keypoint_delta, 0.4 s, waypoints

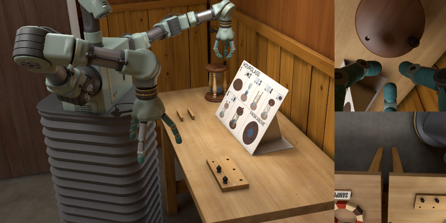R -82 590 1070, 0 100 0, 29 0 96, 142, tips 0 -82 147, 71 41 147, -71 41 147. L 254 660 2086, -2 100 5, 28 -4 96, 27, tips 0 21 146, 19 -10 146, -18 -10 146. Base. Camera 1710, -2 42 91, 100 6 0

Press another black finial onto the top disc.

R500500500 L476514330502500501499499492t500500500i500500500m500500500
